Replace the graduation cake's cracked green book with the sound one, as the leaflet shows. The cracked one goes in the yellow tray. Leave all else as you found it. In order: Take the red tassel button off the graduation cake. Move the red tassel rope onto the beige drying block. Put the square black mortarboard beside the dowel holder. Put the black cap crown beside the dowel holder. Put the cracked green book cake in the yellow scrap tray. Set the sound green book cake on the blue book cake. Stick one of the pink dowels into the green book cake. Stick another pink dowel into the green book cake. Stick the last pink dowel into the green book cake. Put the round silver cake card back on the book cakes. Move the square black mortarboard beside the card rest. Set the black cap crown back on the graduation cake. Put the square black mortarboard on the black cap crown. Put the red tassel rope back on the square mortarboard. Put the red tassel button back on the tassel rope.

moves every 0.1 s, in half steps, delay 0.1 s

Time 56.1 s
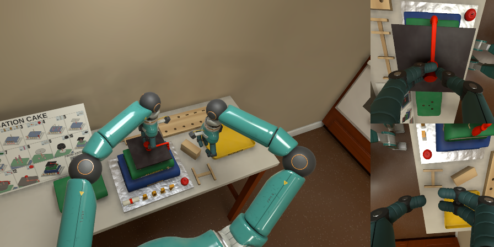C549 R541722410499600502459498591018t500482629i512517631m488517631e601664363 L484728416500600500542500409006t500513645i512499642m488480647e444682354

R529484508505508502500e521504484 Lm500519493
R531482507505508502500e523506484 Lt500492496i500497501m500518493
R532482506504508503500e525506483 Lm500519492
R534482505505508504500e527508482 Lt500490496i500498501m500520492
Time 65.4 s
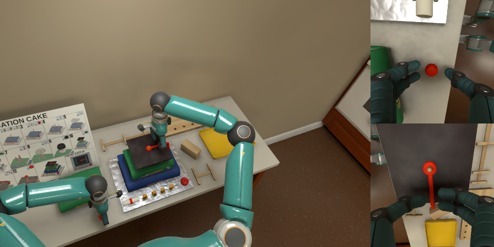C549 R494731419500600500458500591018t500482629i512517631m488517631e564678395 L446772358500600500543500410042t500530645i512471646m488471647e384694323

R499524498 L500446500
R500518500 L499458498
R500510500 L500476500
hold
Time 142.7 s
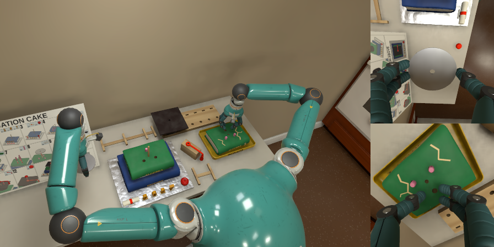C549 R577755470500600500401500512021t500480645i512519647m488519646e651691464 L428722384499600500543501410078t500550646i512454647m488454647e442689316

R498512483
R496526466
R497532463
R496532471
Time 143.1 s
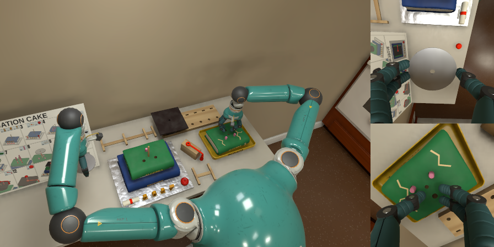C549 R576757466500600500401500512021t500480645i512519647m488519646e650692464 L428722384499600500543501410078t500550646i512454647m488454647e442689316

R498530483
R499524494
R501514497
R502506499
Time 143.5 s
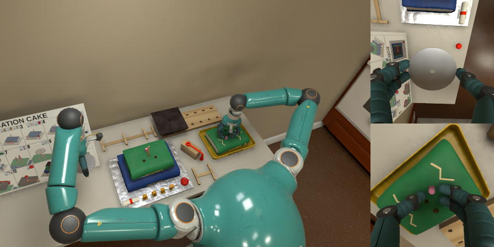C549 R576763462500600500401500512021t500480645i512519647m488519646e649693465 L428722384499600500543501410078t500550646i512454647m488454647e442689316

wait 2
Rt500503500i500497500m500497500
Rt500504500i500496500m500496500
hold
Rt500504500i500496500m500496500
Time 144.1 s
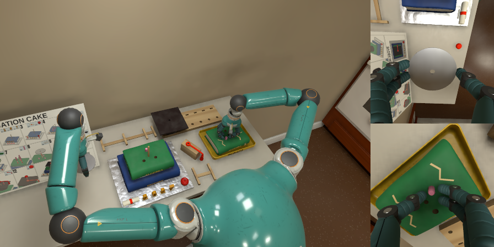C549 R576764462500600500401500512019t500481645i512518646m488518646e649694465 L428722384499600500543501410078t500550646i512454647m488454647e442689316

Rt500504500i500496500m500496500
Rt500504500i500496500m500496500
Rt500499500i500501500m500501500
Rt500503499i500498499m500498499
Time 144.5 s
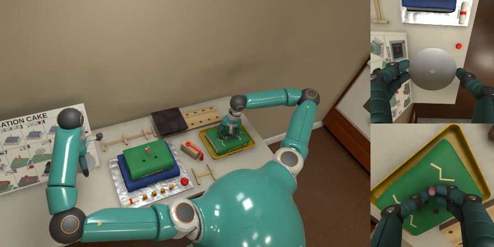C549 R576764462500600500401500512010t500486645i512513646m488513646e649694465 L428722384499600500543501410078t500550646i512454647m488454647e442689316

Rt500504499i500497499m500497499
hold
hold
hold
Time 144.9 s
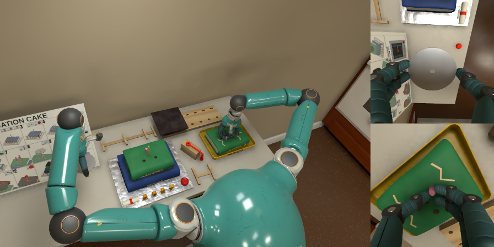C549 R576764462500600500401500512006t500488645i512512646m488511646e649694465 L428722384499600500543501410078t500550646i512454647m488454647e442689316

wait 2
R500492500
R500482500
R499470503i500497499
R500462500
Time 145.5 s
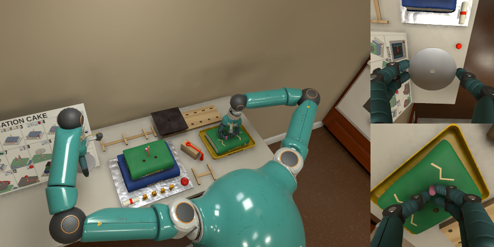C549 R576763462500600500401500512005t500489645i512512646m488509645e650693465 L428722384499600500543501410078t500550646i512454647m488454647e442689316

R500456500
R500454500
R500452500
R497454499e496476493
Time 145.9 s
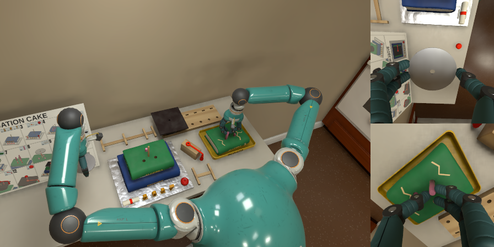C549 R576753462500600500401500512005t500489645i512512646m488509645e650690464 L428722384499600500543501410078t500550646i512454647m488454647e442689316

R484460490500502500500e482478500
R466464482
R441468470
R422470459
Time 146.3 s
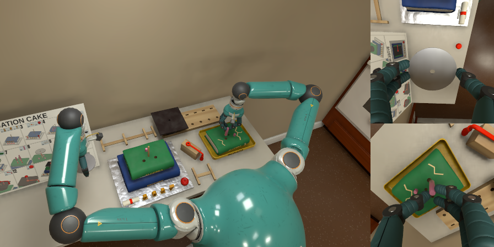C549 R572744460500600500401500513005t500489645i512512646m488509645e647686464 L428722384499600500543501410078t500550646i512454647m488454647e442689316

R414470452
R412470451500502500500e403472508
R412470451e402468499
R413470453
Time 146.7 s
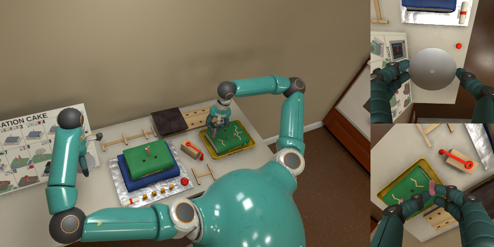C549 R554737450501600500401501513005t500489645i512512646m488509645e626681468 L428722384499600500543500410078t500550646i512454647m488454647e442689316

R413468453501502502500
R413470453
R413470450e408476471
R413470450e409478464
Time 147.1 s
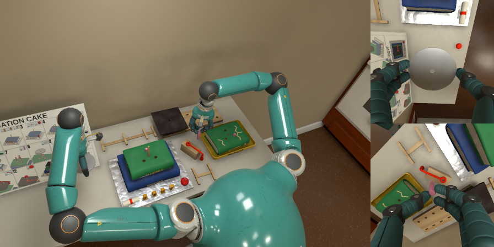C549 R537731441501600501401500514005t500489645i512512646m488509645e604676465 L428722384499600500543500410078t500550646i512454647m488454647e442689316

R413468453e411482458
R413468453500502500500e413484453
R413470453e416486447
R413470453e420490440
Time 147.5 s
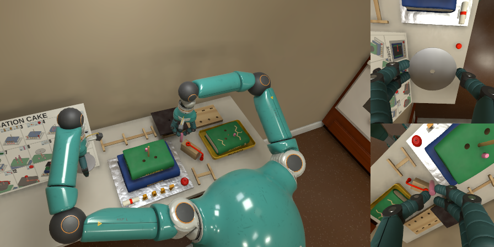C549 R518724430501600500401501515005t500489645i512512646m488509645e584672455 L428722384499600500543501410078t500550646i512454647m488454647e442689316

R414470452e420494433
R413470450501502502500e422496423
R412476451e423504416
R415486454e424512411
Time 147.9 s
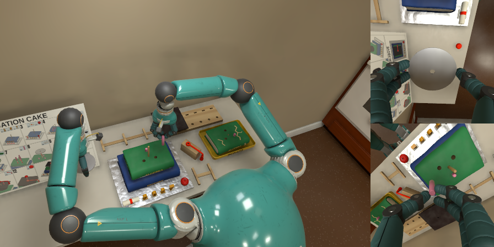C549 R496716418501600500401501516005t500489645i512512646m488509645e566670440 L428722384499600500543500410078t500550646i512454647m488454647e442689316

R434518464
R458550479i500496499
R476554492
R489542497
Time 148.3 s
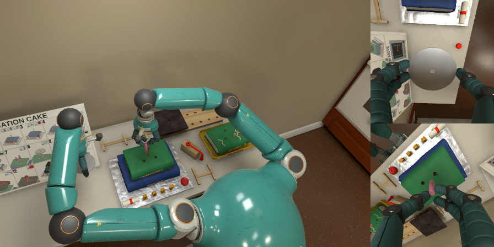C549 R482720409501600501401501516005t500489645i512512646m488509645e553675426 L428722384499600500543501410078t500550646i512454647m488454647e442689316

R496522497
hold
hold
hold
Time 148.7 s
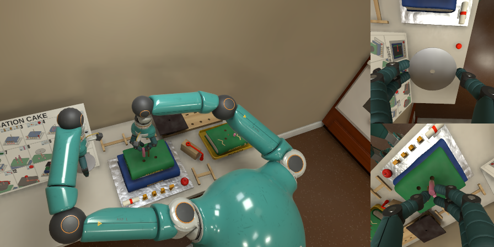C549 R480726409501600501401501516005t500488645i512511646m488509645e552678426 L428722384499600500543501410078t500550646i512454647m488454647e442689316

R499514503
R499528503
R498532501
R500530500
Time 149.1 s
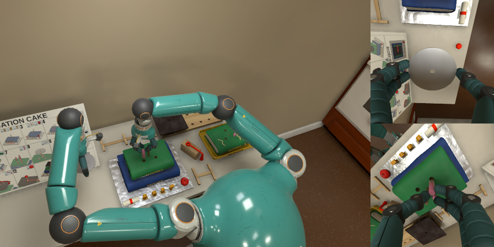C549 R480730409501600500401500516005t500488645i512511646m488509645e551679428 L428722384499600500543501410078t500550646i512454647m488454647e442689316

R500524500
R501516502e502500504
R501512502
R500510500
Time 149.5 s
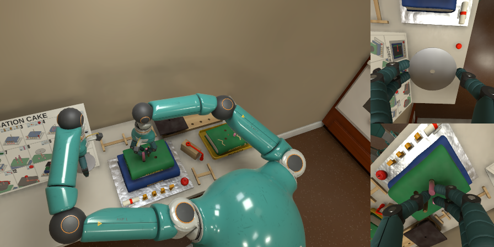C549 R480734409501600501401501516005t500488645i512511646m488509645e551681429 L428722384499600500543501410078t500550646i512454647m488454647e442689316

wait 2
R500500500
hold
R500502500
R503514501
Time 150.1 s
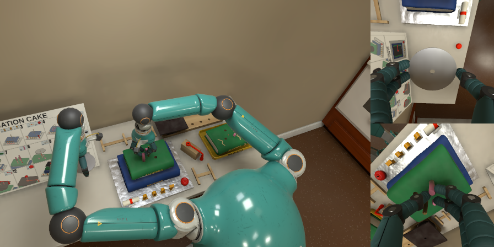C549 R480735409501600500401500516005t500488645i512511646m488509645e551681429 L428722384499600500543501410078t500550646i512454647m488454647e442689316

R504528500
R503534501
R500534500
R500528500
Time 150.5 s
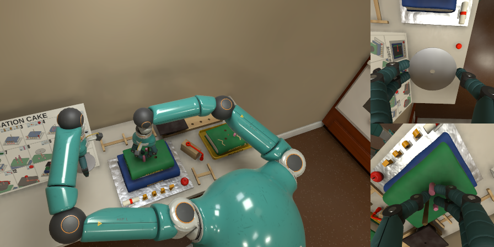C549 R481741409501600500401500516005t500488645i512511646m488509645e552684431 L428722384499600500543501410078t500550646i512454647m488454647e442689316

R500520500
hold
hold
R500500500
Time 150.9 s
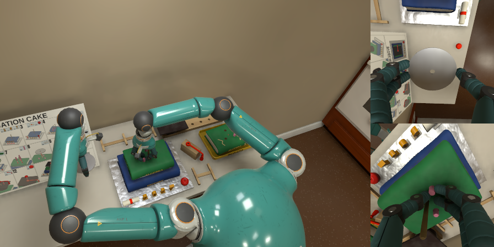C549 R481745409501600500401500516005t500488645i512511646m488509645e551686432 L428722384499600500543501410078t500550646i512454647m488454647e442689316

hold
Ri500497499
Rt500501500i500499500
R500498500t500499500i500501500m500501500
Rt500498500i500502500m500503500
R500494500t500496500i500504500m500504500
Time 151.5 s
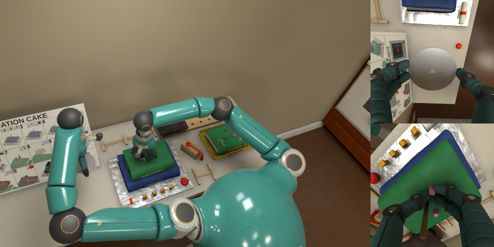C549 R481745409501600500401501516006t500488645i512512646m488510645e551686432 L428722384499600500543501410078t500550646i512454647m488454647e442689316

R500474500t500495500i500505500m500505500
R500454500t500494500i500505500m500506501
R500442500m500505501e505468484
R500438500500502500500i500502500m500504501
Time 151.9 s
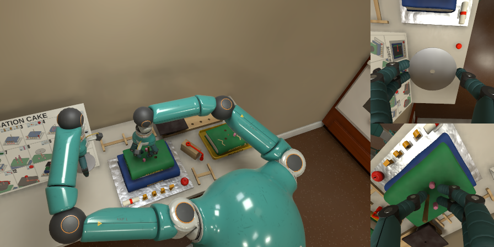C549 R481739409501600500401500516016t500483645i512517646m488515645e552684431 L428722384499600500543501410078t500550646i512454647m488454647e442689316

R505438502
R513444504500506500500
R542466521500522500500
R574492534500534500500e566468567
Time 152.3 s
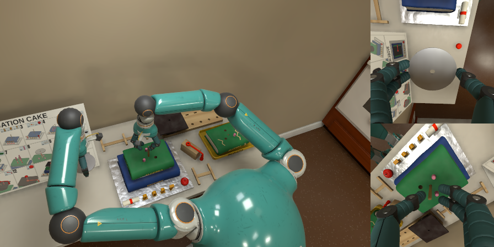C549 R483725410500600500402500521021t500480645i512518646m488518646e553677429 L428722384499600500543501410078t500550646i512454647m488454647e442689316

R590508543500542500500
R593516544500544500500
R593522544500544500500
R592526543500544500500e588488558
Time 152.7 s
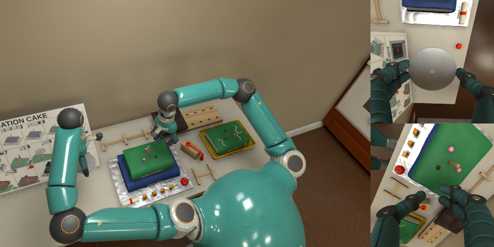C549 R503727420500600501414500550021t500480645i512518646m488518646e570672445 L428722384499600500543501410078t500550646i512454647m488454647e442689316

R592528543500542500500e587488547
R592528543499542498500e589492542
R592528543499544498500
R592526543500544500500
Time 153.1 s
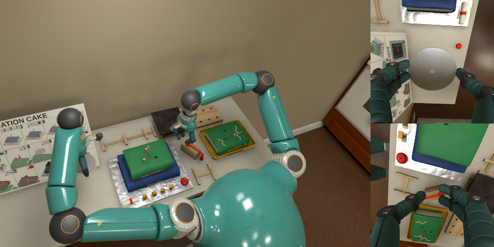C549 R523733429500600501435500576021t500480645i512518646m488518646e589669456 L428722384499600500543501410078t500550646i512454647m488454647e442689316

R592526543500544500500
R593526544500542500500e595506518
R591528545499542498500e597508513
R590526543499544498500e599512508
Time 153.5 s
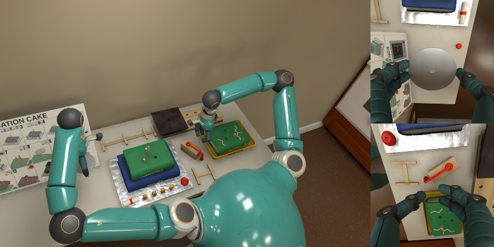C549 R544739439500600501463499593021t500480645i512518646m488518646e611670462 L428722384499600500543501410078t500550646i512454647m488454647e442689316

R592526543500544500500e600518502
R592526543500542500500e604522496
R592528543502542499500
R592528543501542497500
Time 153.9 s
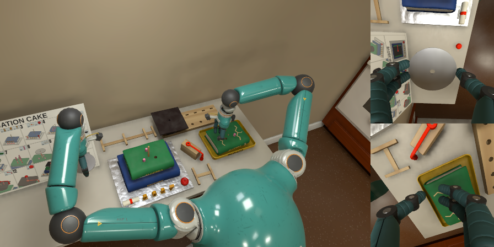C549 R564745449499600500496500600021t500480645i512518646m488518646e634674463 L428722384499600500543501410078t500550646i512454647m488454647e442689316

R593526544499544498500
R590526543500544500500
R583524538502538499500
R574522534502534499500
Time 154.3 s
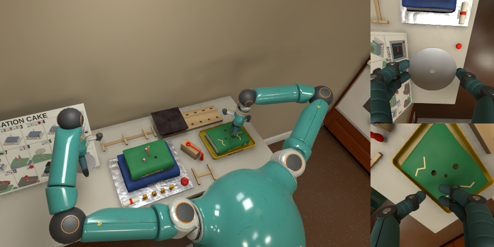C549 R581751457500600500525500597021t500480645i512518646m488518646e656682458 L428722384499600500543501410078t500550646i512454647m488454647e442689316

R556516525500526500500
R539510518500518500500
R519506510
hold
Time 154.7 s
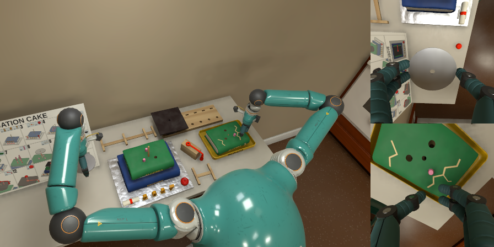C549 R595755463500600500545500589021t500480645i512518646m488518646e668688452 L428722384499600500543501410078t500550646i512454647m488454647e442689316

hold
hold
R484512504
R469526509
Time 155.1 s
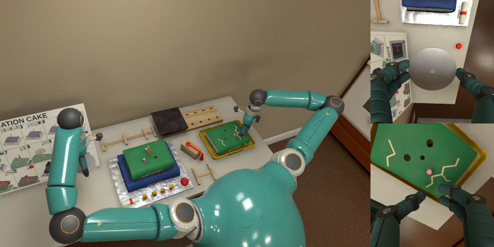C549 R595755464500600501545500589021t500480645i512518646m488518646e668688451 L428722384499600500543501410078t500550646i512454647m488454647e442689316

R468534512e459490526
R474532511
R485528506
R496524500
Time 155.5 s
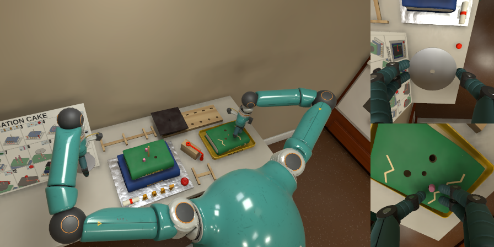C549 R588762466500600500545500589021t500480645i512518646m488518646e661687457 L428722384499600500543501410078t500550646i512454647m488454647e442689316

R500514500
hold
Rt500499501i500501500m500501500
hold
Rt500502501i500497500m500497500
Rt500503501
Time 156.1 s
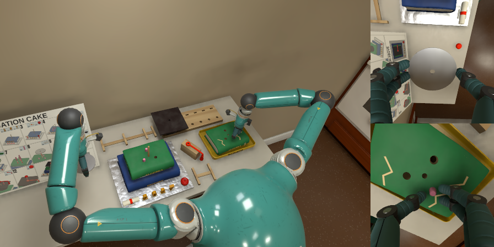C549 R588764466500600501545500589020t500481645i512519646m488519646e660687457 L428722384499600500543501410078t500550646i512454647m488454647e442689316

Rt500504500i500496500m500496500
Rt500504500i500496500m500496500
Rt500505500i500496500m500496500
Ri500496500m500496500
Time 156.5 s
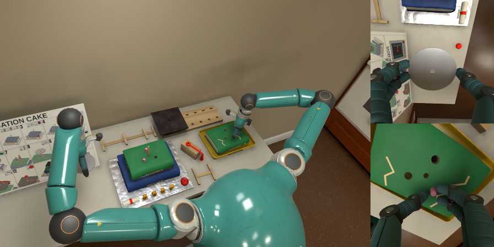C549 R588764466499600500545500589013t500485645i512514646m488514646e660687457 L428722384499600500543501410078t500550646i512454647m488454647e442689316

Rt500501500i500499500m500501500
Rt500502499i500497499m500499499
hold
Rt500503499i500496499m500497500
Rm500498500
hold
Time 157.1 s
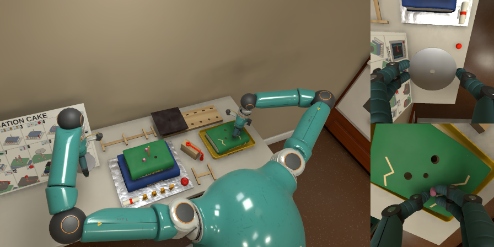C549 R588764466500600501545500589008t500488645i512513646m488512646e660687457 L428722384499600500543501410078t500550646i512454647m488454647e442689316

hold
hold
R502494499
R502484499
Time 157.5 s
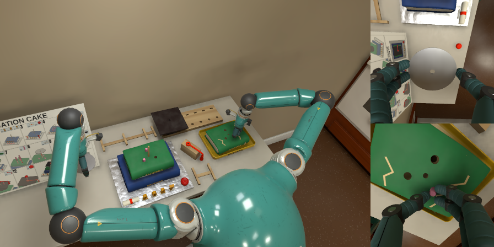C549 R588764466500600501545499589006t500489644i512512646m488510646e660687457 L428722384499600500543501410078t500550646i512454647m488454647e442689316

R501470497
R499460498
R500456500
R500454500
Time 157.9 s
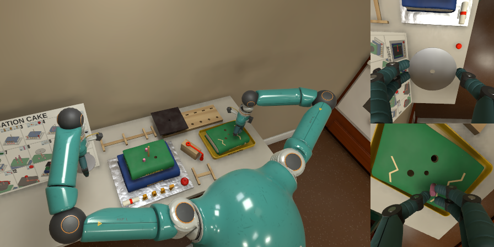C549 R588758466500600501545500589006t500488644i512512646m488510646e661686456 L428722384499600500543501410078t500550646i512454647m488454647e442689316

R500452500
R497454499
R484462490499502498500
R465470480
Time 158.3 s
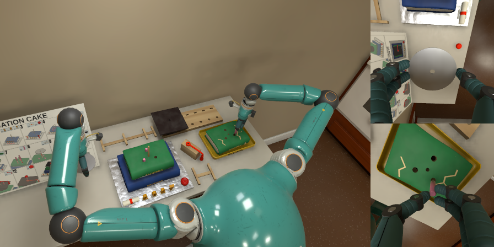C549 R588749466500600501545499589006t500488644i512512646m488510646e662684455 L428722384499600500543501410078t500550646i512454647m488454647e442689316

R438476467e443466520
R419480456e422456523
R410480452501502502500
R409482450
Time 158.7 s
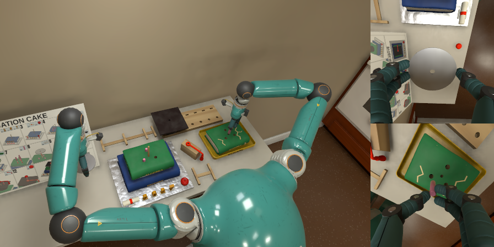C549 R575742459501600500546499589006t500488644i512512646m488510646e649677459 L428722384499600500543501410078t500550646i512454647m488454647e442689316

R411482449
R411482449
R409480450e401468495
R409480450500502500500e401468488
